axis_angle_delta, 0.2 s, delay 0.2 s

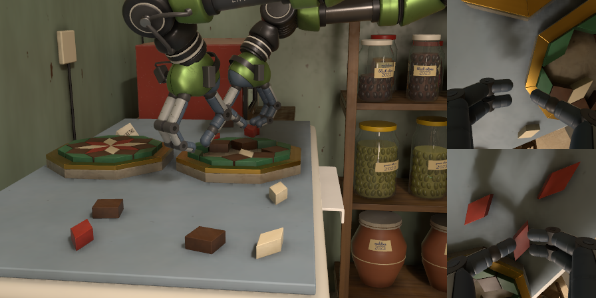R 481 -176 45, 0 0 -100, -80 -60 0, 15, tips 0 -15 129, 12 16 130, -12 16 130. L 539 100 67, 0 -1 -100, -63 -78 0, 23, tips 0 20 129, 12 -19 131, -12 -19 131. Base. Camera 373 928 273, 14 -96 -24, -99 -14 -2

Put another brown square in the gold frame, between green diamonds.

right position: -0.8 5.7 2.9; rotation: 0.01 0.00 1.00 17.8; gripper: 0.0; thumb: 0.0 0.5 -0.3; index: 0.0 -0.3 -0.2; middle: 0.0 -0.4 -0.2
left position: -2.1 9.4 0.0; rotation: 0.04 0.03 1.00 7.3; gripper: 2.2; thumb: 0.0 0.0 0.0; index: 0.0 0.0 0.0; middle: 0.0 0.0 0.0
base: 0.0 0.0 0.0
